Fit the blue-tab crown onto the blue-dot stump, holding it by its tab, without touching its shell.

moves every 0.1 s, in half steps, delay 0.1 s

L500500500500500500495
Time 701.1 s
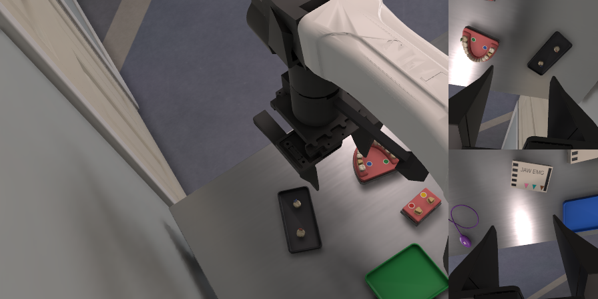C556 R631635388499600500412499452075 L502635316500600501413501450075

L498504502500506500500
L494510502502512498496
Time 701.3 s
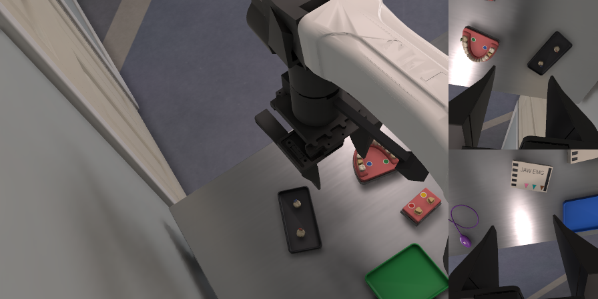C556 R631635388499600500412499452075 L502635316500600501413501450070

L490514504502524498500
L488520506502538500495
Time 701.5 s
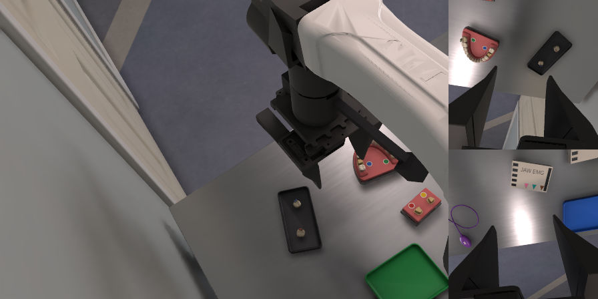C556 R631635388499600500412499452075 L502636316500600501412501452066

L484522509504548500500
L480524507504554500496
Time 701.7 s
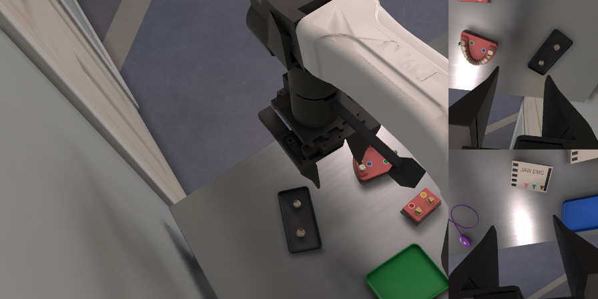C556 R631635388499600500412499452075 L501637316501600501409501458061

L476524507504556500500
L474524505504556502495
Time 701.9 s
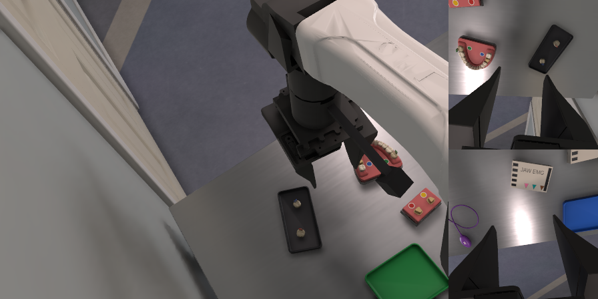C556 R631635388499600500412499452075 L500638316501600501405501469057

L472522505504556502500
L472520505504556502495
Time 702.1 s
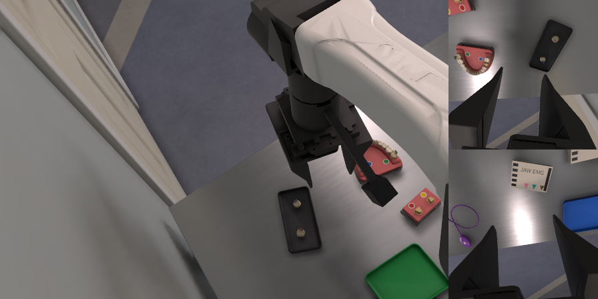C556 R631635388499600500412499452075 L498640316501600501402501481052

L472516507506558504500
L472514509506558504496
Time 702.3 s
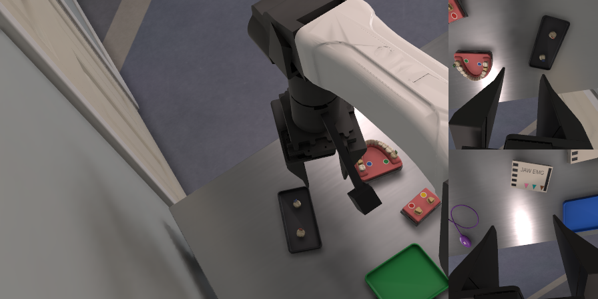C556 R631635388499600500412499452075 L497641316501600502400501492047

L472514509506558504500
L472512511508558504495
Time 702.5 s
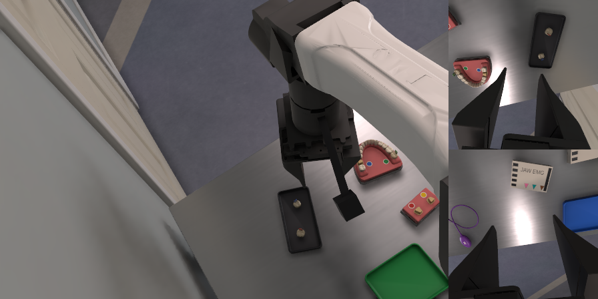C556 R631635388499600500412499452075 L495643316501600502400501505043

L472514509506558502500
L474516509506558502496
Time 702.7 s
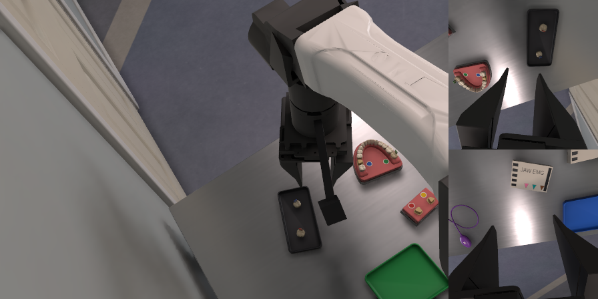C556 R631635388499600500412499452075 L494644316500600503402500517038

L474518511506558502500
L476518509506558502495
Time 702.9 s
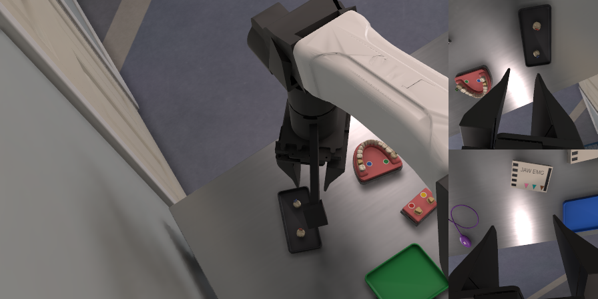C556 R631635388499600500412499452075 L492645316501600503404500529034

L476518511506560504500
L476518511506560504495
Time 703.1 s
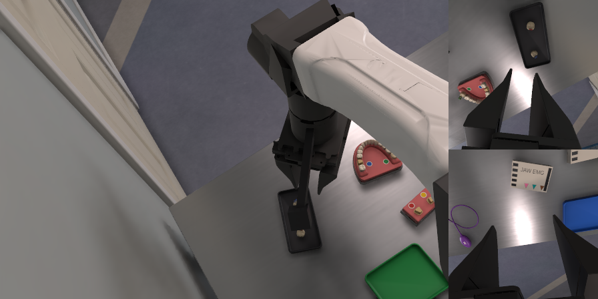C556 R631635388499600500412499452075 L491647316501600503409500541029

L476520511506560504500
L476520513506558504496
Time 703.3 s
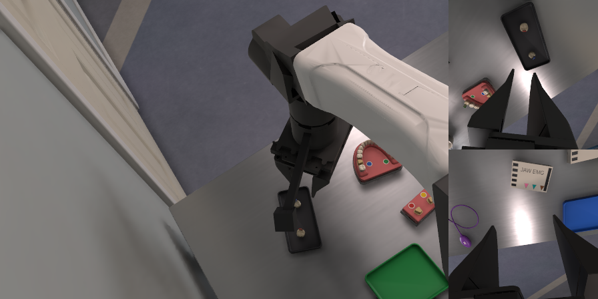C556 R631635388499600500412499452075 L489648316501600503415499552024

L478520513506558504500
L482522515506558504500
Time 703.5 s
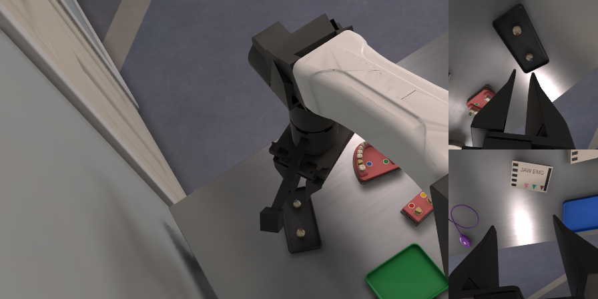C556 R631635388499600500412499452075 L488650316501600503422499563020

L484522513506560502500
L486524512506558502500
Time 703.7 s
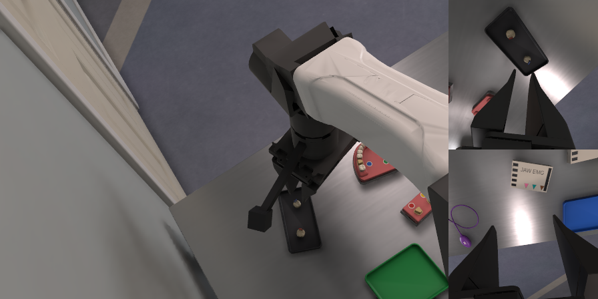C556 R631635388499600500412499452075 L487652316501600503430499572020

L488524512506550502500
L492526512504538502500
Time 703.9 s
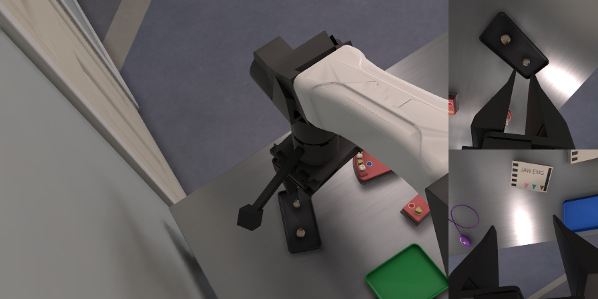C556 R631635388499600500412499452075 L487654316502600503440499580020

L494520512
L494512512
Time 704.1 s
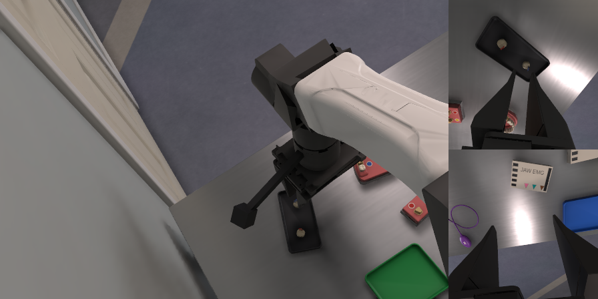C556 R631635388499600500412499452075 L486656316502600503447499585020

L494506510504508500500
L496504508
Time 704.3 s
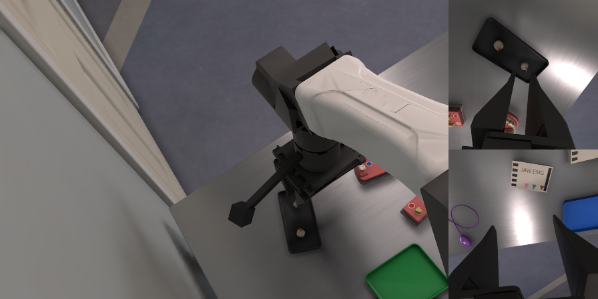C556 R631635388499600500412499452075 L486657316502600504450498587020

hold
hold
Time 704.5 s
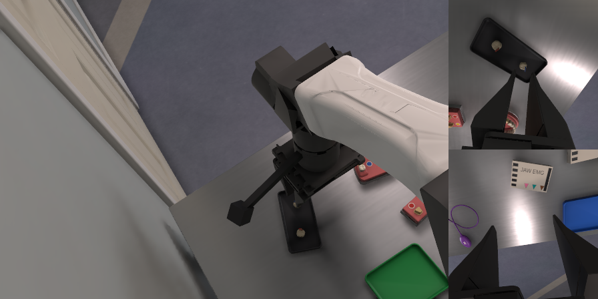C556 R631635388499600500412499452075 L486657317502600504451497587020

L500510506498502498500
L502518508496502498500
L502522510
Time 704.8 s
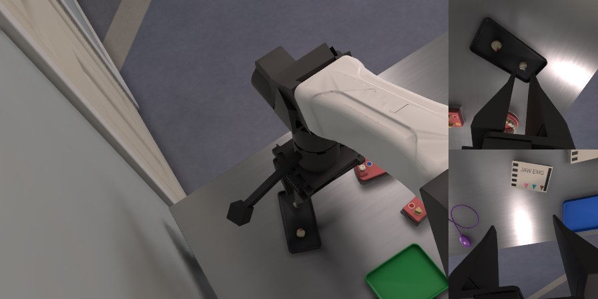C556 R631635388499600500412499452075 L486657317502600504451498587020

L500522506496502498500
L498518504496500498500
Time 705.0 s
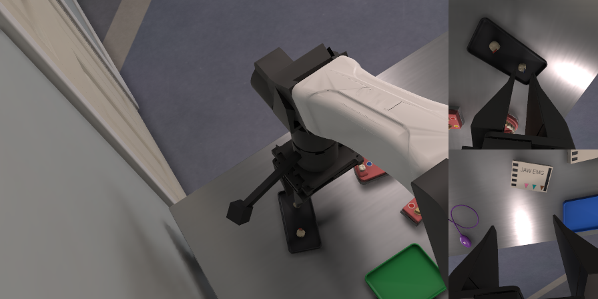C556 R631635388499600500412499452075 L486659317503600503451499587020

hold
L498508504
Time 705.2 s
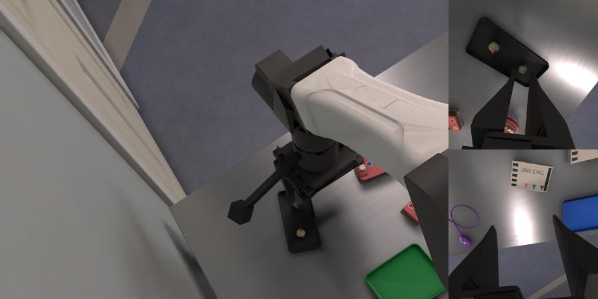C556 R631635388499600500412499452075 L486660317504600501451501587020

hold
hold
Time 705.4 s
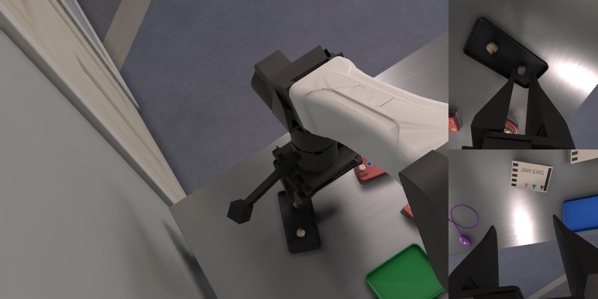C556 R631635388499600500412499452075 L486661318504600501451501587020

L498502502500500500500
L498502502500500500480
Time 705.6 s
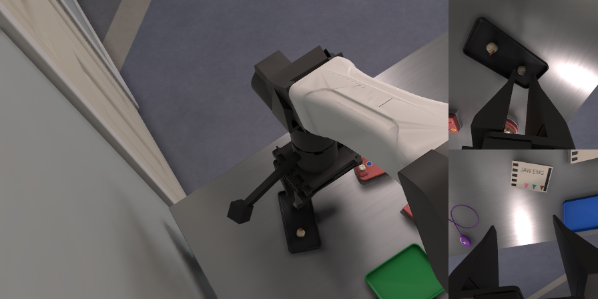C556 R631635388499600500412499452075 L486661318504600501452501587020

hold
hold
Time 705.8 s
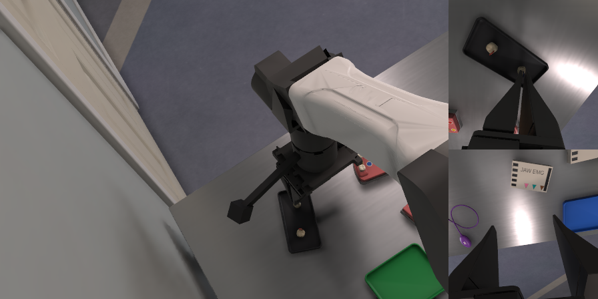C556 R631635388499600500412499452075 L486661318504600501451501587000

hold
hold
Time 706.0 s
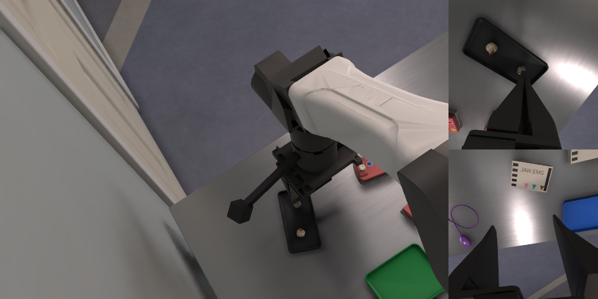C556 R631635388499600500412499452075 L486661318504600501451501587000

hold
L500490500500498500500
L504478500500494500500
L510468500500482498500
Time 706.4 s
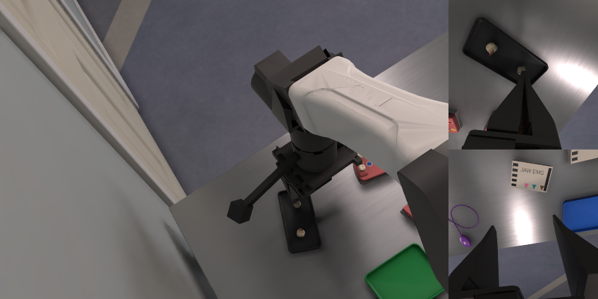C556 R631635388499600500412499452075 L486661318504600501451501587000

L516460499498468498500
L526456501496454496500
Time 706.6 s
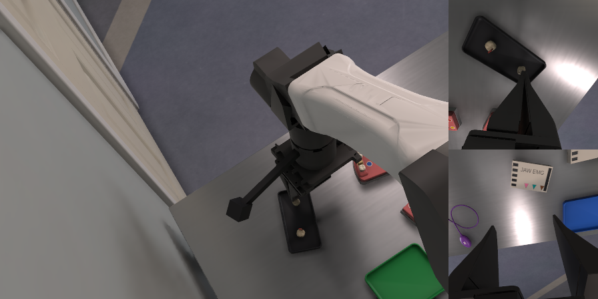C556 R631635388499600500412499452075 L486659318504600502450500587000

L534456503496446496500
L542462503494442494500
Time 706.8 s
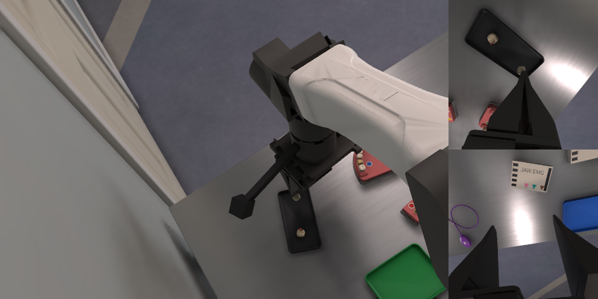C556 R631635388499600500412499452075 L487656319503600502444500583000

L550470502494440494500
L554476506494440494500
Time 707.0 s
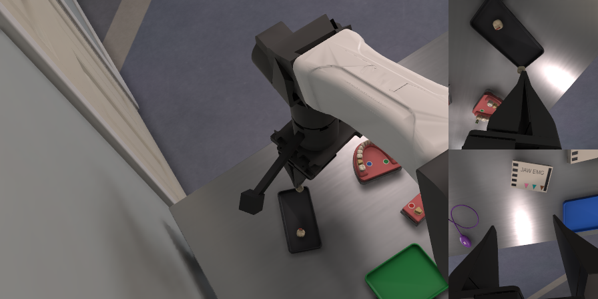C556 R631635388499600500412499452075 L489653321503600503435499576000

L558480510496438494500
L558484512496438494500
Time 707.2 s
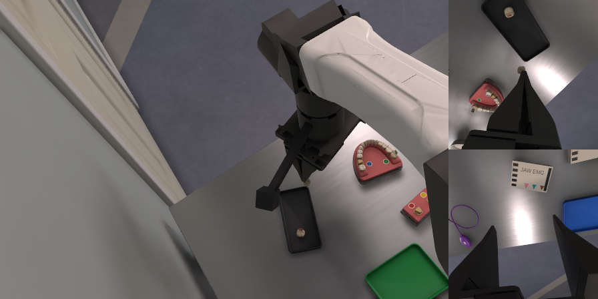C556 R631635388499600500412499452075 L492650322503600503426500567000

L558490514496438496500
L559496518498438496500
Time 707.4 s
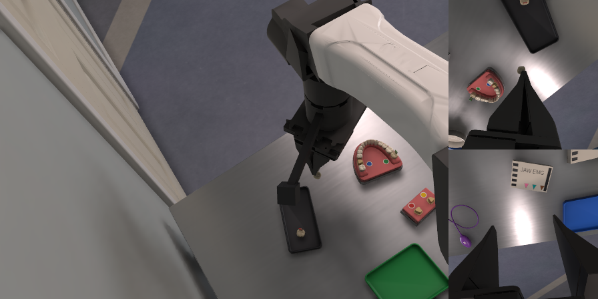C556 R631635388499600500412499452075 L496649323504600503418501557000

L557500522500438498500
L555506524502438498500
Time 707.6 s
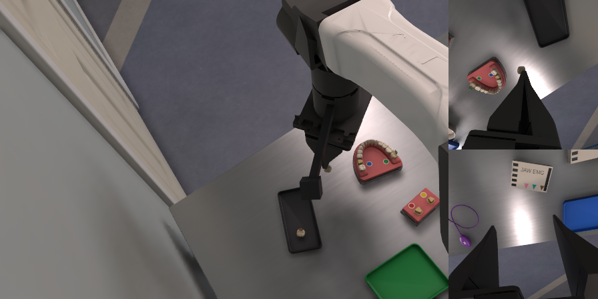C556 R631635388499600500412499452075 L500648325504600504411502547000

L553512524502438498500
L547520525502438498500
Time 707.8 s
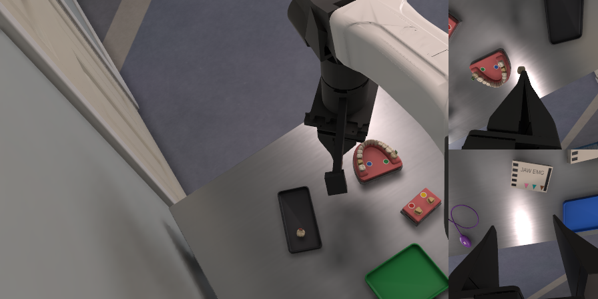C556 R631635388499600500412499452075 L504648327504600504406502535000

L541528523502442498500
L529530517500454500500
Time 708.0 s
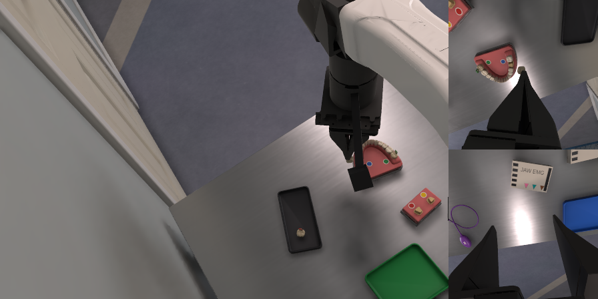C556 R631635388499600500412499452075 L507649328504600504403503523000

L518526511
L508518510
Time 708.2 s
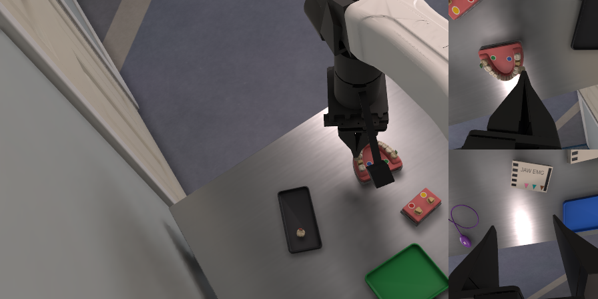C556 R631635388499600500412499452075 L510651329504600505401503511000

hold
hold
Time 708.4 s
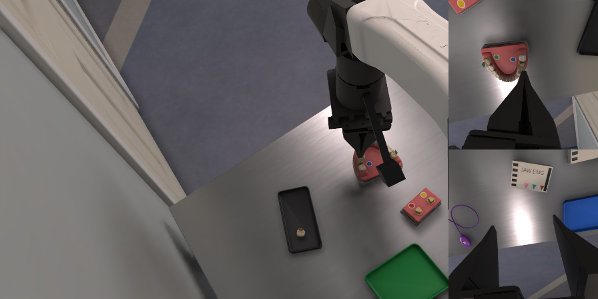C556 R631635388499600500412499452075 L511653330503600505400503505000

hold
hold
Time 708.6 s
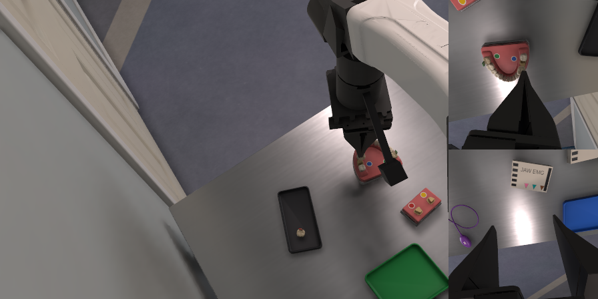C556 R631635388499600500412499452075 L511653330503600505400503504000

L496508498498498500500
L492510494496496500500
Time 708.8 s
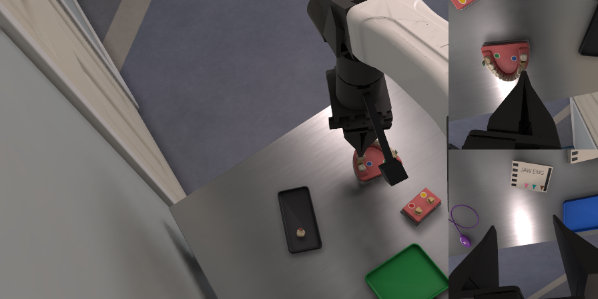C556 R631635388499600500412499452075 L511653330503600505400503503000

L492512494
L494512498
